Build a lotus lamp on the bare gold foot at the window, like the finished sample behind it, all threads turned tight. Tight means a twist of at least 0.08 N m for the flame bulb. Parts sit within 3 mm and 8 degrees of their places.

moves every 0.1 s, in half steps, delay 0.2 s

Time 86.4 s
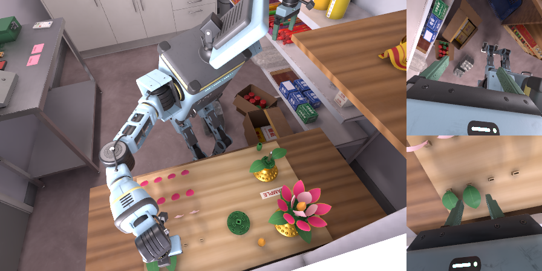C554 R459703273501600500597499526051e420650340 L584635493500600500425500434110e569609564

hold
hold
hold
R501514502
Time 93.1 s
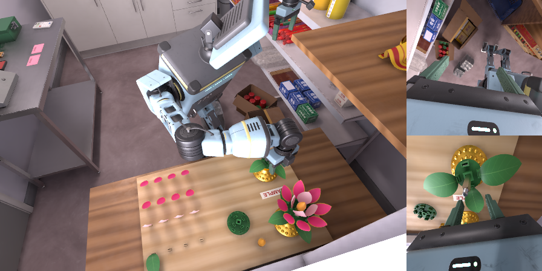C554 R562691347504600493585500552054e483639347 L584635493500600500425500434110e569609564

R496476501e494482502
R478468489501502502500e482478497
R452472469501506502500e452486482
R423482449503508500500e429494470
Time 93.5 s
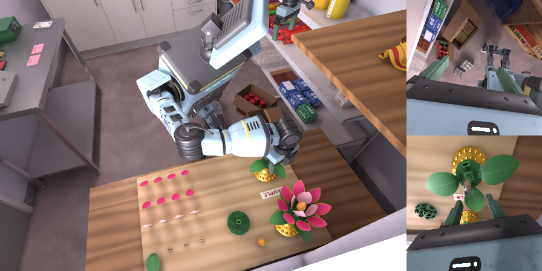C554 R561688347504600493586500552054e481636347 L584635493500600500425500434110e569608564

R403492434503508500500e407496467
R394500429501510502500
R391502429501510502500
R393506427501510502497
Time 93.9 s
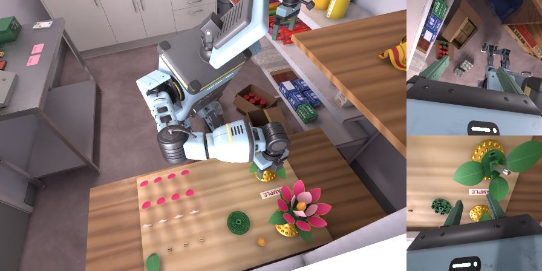C554 R543685335503600494588500547054e462635340 L584635493500600500425500434110e569609564

R393512427501510502500
R393514427501512502500
R393514427503512500500e416514501
R394514429503510500500e423510506
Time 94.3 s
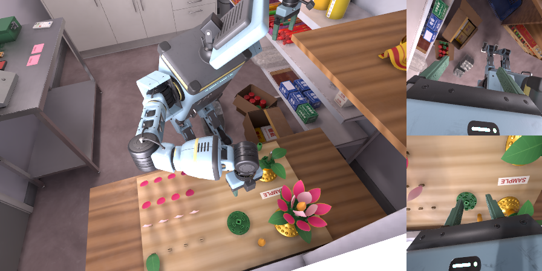C554 R519687319502600495592500539051e440640338 L584635493500600500425500434110e569609564

R394514429501510502500
R393516427501510502500
R394518429501510502500
R395520428501510502500
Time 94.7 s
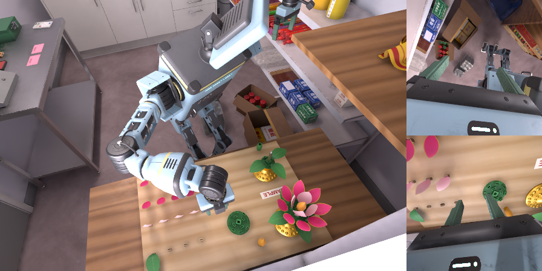C554 R495690304502600497595499532051e424643339 L584635493500600500425500434110e569609564

R395520428501510502500
R395522428501510502500e470508511
R395524428501512502500
R401524431501510502500
